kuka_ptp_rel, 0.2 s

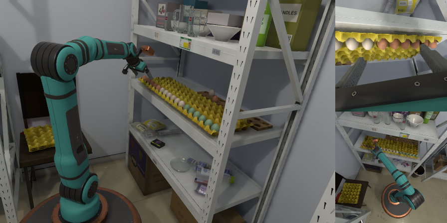R joints 29 -12 110 -18 42 27, 576 -339 1042, 47 -50 -73, 73 68 0, 110. Base. Camera -827 -140 1410, 89 -24 -39, -22 -97 10

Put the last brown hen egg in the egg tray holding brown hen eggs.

PTP_REL {A1 -0.79, A2 -2.65, A3 1.15, A4 -6.02, A5 5.01, A6 10.42}
